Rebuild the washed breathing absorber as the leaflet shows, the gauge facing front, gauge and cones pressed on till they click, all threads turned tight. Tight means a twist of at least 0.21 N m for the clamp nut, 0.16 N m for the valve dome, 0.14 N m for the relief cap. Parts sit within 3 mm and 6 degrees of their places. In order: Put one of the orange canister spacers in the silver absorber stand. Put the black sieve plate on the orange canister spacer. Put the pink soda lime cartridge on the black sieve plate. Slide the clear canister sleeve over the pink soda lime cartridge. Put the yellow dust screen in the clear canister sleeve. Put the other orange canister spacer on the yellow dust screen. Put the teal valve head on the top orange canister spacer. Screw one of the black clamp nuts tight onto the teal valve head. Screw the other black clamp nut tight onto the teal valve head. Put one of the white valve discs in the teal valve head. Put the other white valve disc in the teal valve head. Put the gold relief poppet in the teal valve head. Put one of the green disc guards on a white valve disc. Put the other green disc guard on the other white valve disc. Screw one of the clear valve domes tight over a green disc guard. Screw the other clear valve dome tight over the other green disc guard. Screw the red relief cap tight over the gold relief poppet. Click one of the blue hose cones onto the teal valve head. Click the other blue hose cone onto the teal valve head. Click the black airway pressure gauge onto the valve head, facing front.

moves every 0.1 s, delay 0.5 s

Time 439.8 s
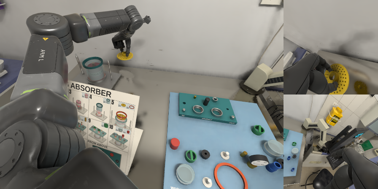C545 R633520233500600500567500574096t515488623i521606624m504606625r487607622l472604602e618534168 L476592421500600500565500424016t515475624i515433626m506455563r490457556l478458551e437541346 E541545

L448504498500483501500
L452505498501484501500
L460511498500487500500
L471518499500491500500
L484520499
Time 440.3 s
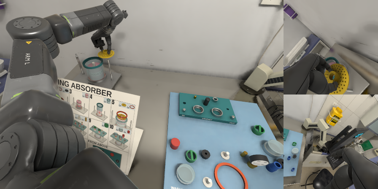C545 R633520233500600500567500574096t515488623i521606624m504606625r487607622l472604602e618534168 L449591421501600500586499449016t515475624i515433626m506455563r490457556l478458551e427542342 E541545

L495518499
L501509499
hold
L501498499
hold
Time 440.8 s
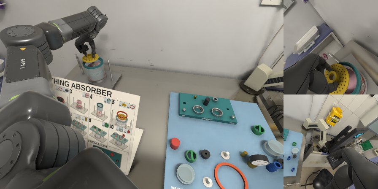C545 R633520233500600500567500574096t515488623i521606624m504606625r487607622l472604602e618534168 L428598420500600500596500470016t515475624i515433626m506455563r490457556l478458551e421547340 E541545

L500498499500499500500
hold
L503496502500500501500
L507491505501500502500e510492505
L508493506
L506502504
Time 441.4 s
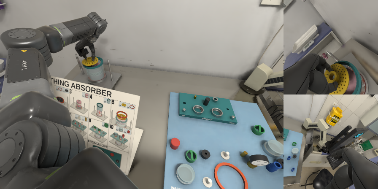C545 R633520233500600500567500574096t515488623i521606624m504606625r487607622l472604602e618534168 L427602420500600500595500470016t515475624i515433626m506455563r490457556l478458551e420548340 E541545

L502507501
hold
hold
Lt501490498i502511497
hold
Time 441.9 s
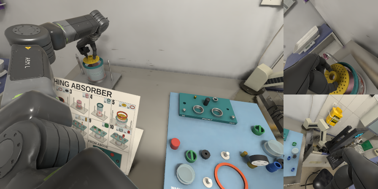C545 R633520233500600500567500574096t515488623i521606624m504606625r487607622l472604602e618534168 L429600422498600501596502471016t515475624i515433626m506455563r490457556l478458551e424546341 E541545

hold
hold
L501499499
hold
L501498499
